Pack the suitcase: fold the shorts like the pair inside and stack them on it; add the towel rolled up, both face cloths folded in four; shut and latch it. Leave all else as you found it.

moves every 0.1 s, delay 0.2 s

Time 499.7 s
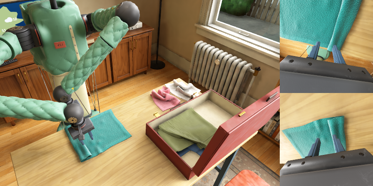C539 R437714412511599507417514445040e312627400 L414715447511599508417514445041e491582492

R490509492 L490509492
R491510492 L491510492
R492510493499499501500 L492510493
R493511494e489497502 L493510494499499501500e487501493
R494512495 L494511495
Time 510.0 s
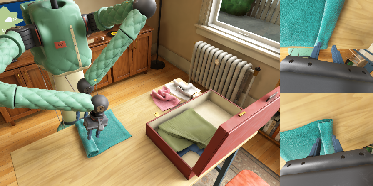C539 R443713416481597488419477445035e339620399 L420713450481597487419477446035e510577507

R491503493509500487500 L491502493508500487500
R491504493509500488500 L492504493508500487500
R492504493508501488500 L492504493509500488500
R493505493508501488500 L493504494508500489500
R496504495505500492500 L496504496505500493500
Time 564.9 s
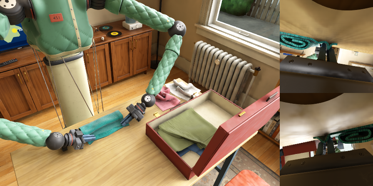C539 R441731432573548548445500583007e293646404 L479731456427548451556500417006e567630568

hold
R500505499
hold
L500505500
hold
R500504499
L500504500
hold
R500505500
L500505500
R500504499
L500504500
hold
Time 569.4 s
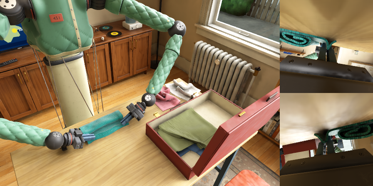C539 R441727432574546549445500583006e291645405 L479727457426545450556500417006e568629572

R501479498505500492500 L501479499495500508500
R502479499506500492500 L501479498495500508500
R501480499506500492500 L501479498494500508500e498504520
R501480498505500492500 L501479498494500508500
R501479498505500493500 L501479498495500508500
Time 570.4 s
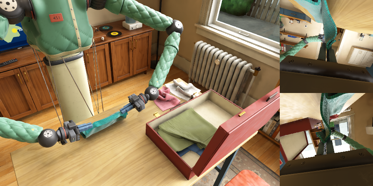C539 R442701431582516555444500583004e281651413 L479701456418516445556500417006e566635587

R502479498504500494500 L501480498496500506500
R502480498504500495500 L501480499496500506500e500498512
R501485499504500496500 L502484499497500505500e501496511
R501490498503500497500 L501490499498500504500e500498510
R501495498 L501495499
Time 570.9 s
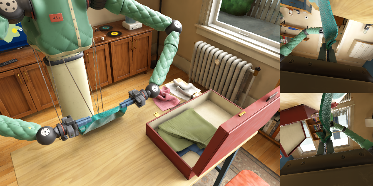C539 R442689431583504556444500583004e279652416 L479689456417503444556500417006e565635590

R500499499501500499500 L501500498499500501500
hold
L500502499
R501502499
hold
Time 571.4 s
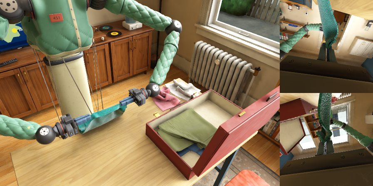C539 R442687431583500556444500583004e279653416 L479687455417500445555500417006e565636590

hold
R501502498
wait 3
R500501499503500502504 L501501499503500502497
R500500499507500505500 L501500499507500505500
R501499499511501507500 L501499499511500507500
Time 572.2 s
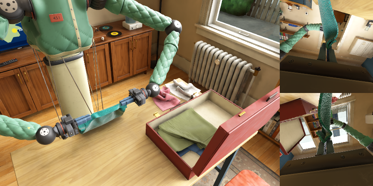C539 R442687431583500556444499583004e279653416 L479687456417500444556501417006e565636590

R501498499514501509500e494486494 L501498499514500509500
R500498499515500510500 L501497499515500510500
R500498498515500511500 L501498499516500511500
R500498498515500511500 L500498499516500511504e505487501
R501498499516500510500 L501497498515500511500
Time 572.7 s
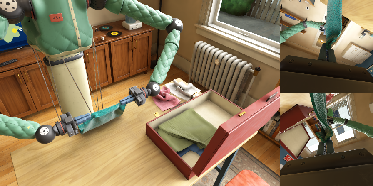C539 R442685431583500555447472580004e280648413 L479685455417500444553528420004e567632589

R501498499516500510500 L501498498515500510500
R500498499515500510500 L501499499516500510500
R500497498515500511500 L501498499516500510500
R501498499515500511500 L501498499515500510500
R501498498515500510500 L500498499515500511500e505487501
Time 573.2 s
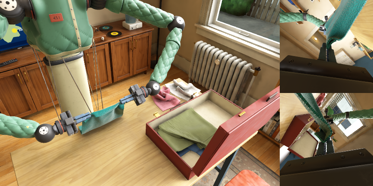C539 R442683431583500555456441567004e280643409 L479683455417500444545560434004e569627586

R500499499515500510500 L501498499515500511500
R501498498516500510500 L501498498515500510500
R501498499516500510500 L501498499515500510500
R501498499515500510500e496485494 L501498499515500510500
R501498499515500511500 L500499499516500511500
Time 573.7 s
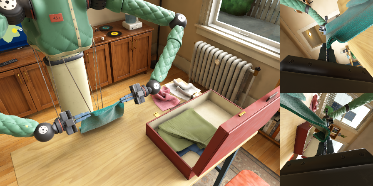C539 R442681430583500555469416546004e281639407 L479681455417500444531583454004e571622584

R501498499515500511500 L500498499515500511500
R501499499515500510500 L501499499515500510500
R501499498515500510500 L502498499515500510500e504486501
R500498498515500510500 L501498499515500510500
R500498499515500511500 L501498498515500510500
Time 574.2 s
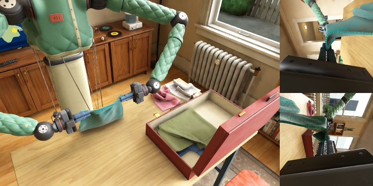C539 R442679430583500555487403520004e282634403 L479679455417500444513597481004e572617581

R501499499515500511500 L501499498515500511500
R501498498515500510500 L501499499515500511500
R501498499516500510500 L501498499516500510500e503487500
R501498499516500510500 L501498499516500510500
R501498499515500511500 L501498499515500510500
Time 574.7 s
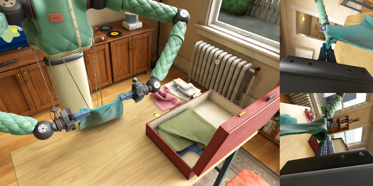C539 R442678430583500555506401491004e283630401 L479678455417500444493599509004e573613579

R500498499515500511500 L501499499515500510500
R501498499515500510500e497486496 L501498499515500511500e503487500
R501499499515500510500 L501498499516500511500
R501499499516500510500 L501498498516500510500
R501498498515500510500 L500498499515500510500
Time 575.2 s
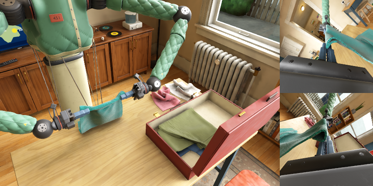C539 R443676430584500555525411463004e284624398 L480675455417500444475589537004e575607575

R501498499515500510500 L500498499515500511500
R501498499515500511500 L501498499515500510500
R500499499516500511500 L501499499515500511500e502488499
R501498498515500510500 L501498499515500511500
R501498498515500510500 L501499498515500510500
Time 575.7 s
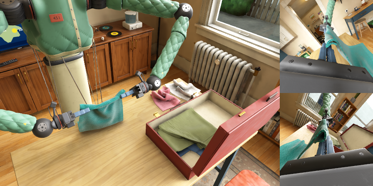C539 R443674430584500555540431439004e286620396 L480674455417501444459568561004e575602573

R501498499515499510500 L501498498515500510500
R501499499515500510500e498487497 L501499499514500510500
R501500499509500506500 L501500499509500506500
hold
hold
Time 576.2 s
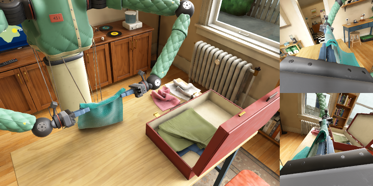C539 R443672430584500555550458424004e287616393 L480672454417500444449542575004e576598570

hold
hold
hold
R501501499501500501500
hold
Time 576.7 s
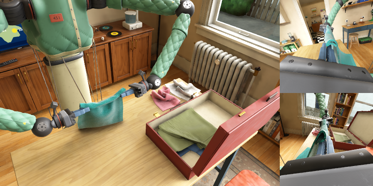C539 R443672430583500555550459424004e287616393 L480672454417500444449541576004e576598570

R501501499504500503500 L502500500505500503500
R501499498511500507500 L502498500511501508500
R501497498515500510500 L501498499514501510500e501496507
R501498499515500510500 L501499498515500510500
R501498499515499510500 L502498499515500511500e501496508
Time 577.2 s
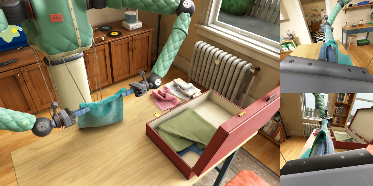C539 R443671429583500555553471420004e288613392 L480671454417500445447529580004e576597569

R501498499516499511500 L501497499515500511500e501498510
R501498499515500511500 L501499499515500510500
R500498499515500510500 L501499499515500511500
R500498498515500510500 L501498499515500511500e501494506
R501499499515500511500 L501498499516500510500e501497511
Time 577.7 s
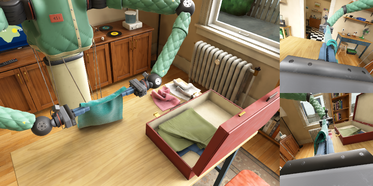C539 R443669429583500555555506417004e290609390 L480669454417500444445495583004e576595569

R501498499515500510500 L501498499515500510500
R501498499515500510500 L501498499515500510500e501496509
R501498498515500510500 L501498499515500510500e501498511
R501499499515500510500 L501499499515500511500
R501499499515500511500e499486498 L501499499515500511500e501497507
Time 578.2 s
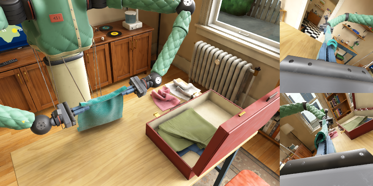C539 R443667429583500555551539423004e292604388 L480667454417500444449461576004e576594571

R501498499515500511500 L501498499515500510500e501498512
R501498498516500510500 L502498499515500510500
R501498499516500510500 L502499499515500511500
R501499499515500510500 L501499498515500511500e501495506
R501498498515500511500 L501498498516500510500e501498511
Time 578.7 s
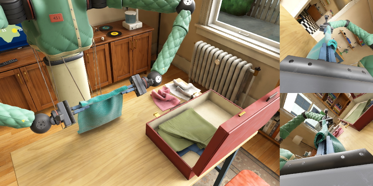C539 R443665429583500555540568439004e294598387 L480665454417500444459432561004e576593570

R500498498515500511500 L501498499516501510500
R500498499515500510500 L501498500515500511500e501496509
R501498499516500510500 L501498499515500511500e500501510
R501498499516500510500 L501499499515500510500
R501498499515500511500 L501499499516500510500
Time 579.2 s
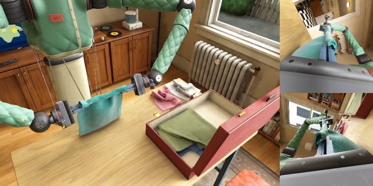C539 R443664429583500555525589462004e297593385 L480663454417500444475411538004e577592571

R501499499515499511500e494494501 L501498498516500511500e501493507
R501498498516499511500 L501498498515500511500e501498510
R500499498515500510500e492497502 L501499499515500510500e500498509
R501498499515500510500e489500504 L501498499515500510500e501497508
R501498499515500510500 L501498499515500510500e501498511
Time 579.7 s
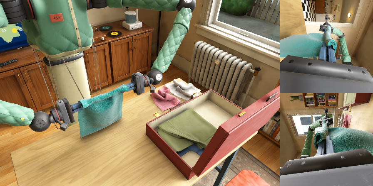C539 R443661429583500556506599490004e298590385 L481662453417500444493401510004e577591571

R501498499516500510500e492496502 L501498499516500511500
R501499499515500510500e490499503 L501498499515500511500e500493503
R501499498515500511500 L500498498515500510500
R500499498515500511500 L501498499515500510500
R501498498515500510500 L501498499515500510500
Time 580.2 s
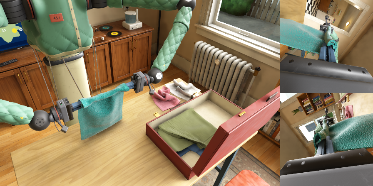C539 R444660429583500556487597519004e297590385 L481660453417500444513403481004e577588571

R501498499516500510500 L501499499515500511500
R501498499515500511500 L502499499515500511500
R501498498515500511500 L502498499516501511500
R501499499515500510500 L501498498516501510500
R501498499515500510500 L500498498515500510500
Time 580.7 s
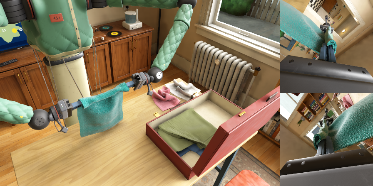C539 R444658428583500556469584545004e300584383 L481658453417500444531416455004e577583567

R500499498513500509500 L501499499513500509500
R500499499510500507500 L501500499510500507500
R501500499506500504500 L501500499506500504500
R501501499503500502500
hold
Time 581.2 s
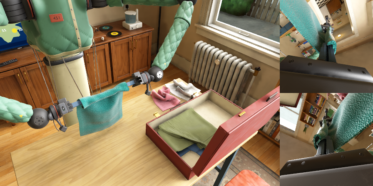C539 R444656428583500556458565563004e302580383 L481657453417500445542435437004e576579565

hold
hold
hold
hold
hold
R502502497 L502502498
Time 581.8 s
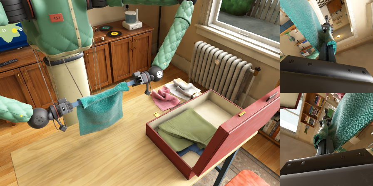C539 R444656428583500556457564564004e302580383 L481656453417500445542435436004e576579565

R507502490 L507502490
R513502481500500500500 L513502481
R519502471499501499500 L519503472500500500500
R522503466 L523504466499499499500
R521504468499500499500 L522504468e497496484
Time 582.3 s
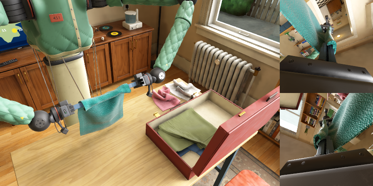C539 R449656421583500556458565563004e307580381 L486656446416500445542435437004e576578560

R519503472498500499500 L520504472499499499500
R516503476498501499500 L516503476499500499500
R513503480499501499500 L513504481499500499500
R510505485499500499500e507499498 L510506485499499499500
R508507489498500499500e505498499 L508507489499499499500
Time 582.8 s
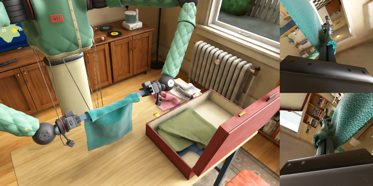C539 R458657406583500555459568561004e316581379 L495658431417500445541433438004e574578549

R505508493 L505507493
R502511497 L503510497499500500500
R498517502 L499516502
R495524506 L495524507
R493528509 L493528510
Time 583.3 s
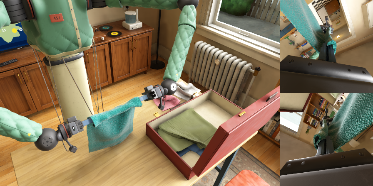C539 R460662404583500555460569560004e320583379 L497663429417500444540431440004e573581547

R493528510 L493528511
R493527511 L493526511501500501500
R492524512502500501500 L492525512502500501500
R491523512 L492523513503500501500
R491523513502500502500e494508502 L491523514e501508505
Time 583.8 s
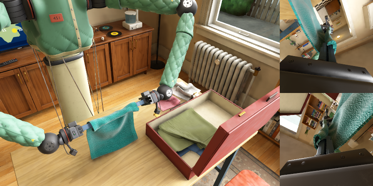C539 R456676410583500555460568561004e319592379 L492676435417500444541432439004e573591547

R491522514502500502500e494508502 L491522514502500502500
R491522514502500502500e493508502 L491521514503500502500
R490522514503500502500 L490522514503500502500
R490522514503500502500 L490522515503500501500
R490521514503500503500 L491521515504500501500
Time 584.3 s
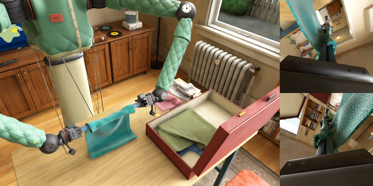C539 R450687419583500555458565564004e319599380 L487687443417500444543436436004e572597548

R490521514503500504500 L490521514505500501500
R490522515503500505500 L489522515505500502500
R490521515503500504500 L490520515505500502500
R489520516503500504500 L490521516506500501500
R489520516503500505500 L489520516506500501500
